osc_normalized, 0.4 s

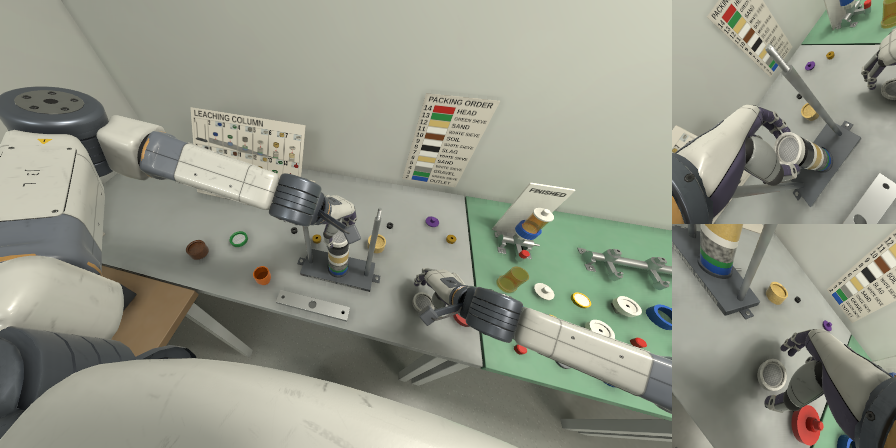R 415 -148 46, 0 0 -100, 92 39 0, 77, tips 15 1 124, 24 93 126, 6 93 125, -10 40 66, -21 39 60. L 461 101 181, 1 2 -100, -92 39 0, 47, tips 15 -13 124, 24 -75 126, 6 -76 125, -10 -43 56, -22 -42 51. Base. Head 15 51. Camera 123 19 653, 61 16 -78, 26 -97 0

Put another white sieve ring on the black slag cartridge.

[0.000, 0.000, 0.000, 0.000, 0.000, 0.000, -0.59, 0.000, 0.000, 0.000, 0.000, 0.000, 0.000, 0.000, 0.000, 0.000, 0.000, 0.000, 0.000, 0.000, 0.000, 0.000, 0.003, -0.006, -0.058, 0.000, 0.000, 0.000, 0.32, 0.000, 0.000, 0.000, 0.000, 0.000, 0.000, 0.000, 0.000, 0.000, 0.000, 0.000, 0.000, 0.000, 0.000, 0.000, 0.000, 0.000, 0.000, 0.000, 0.000]
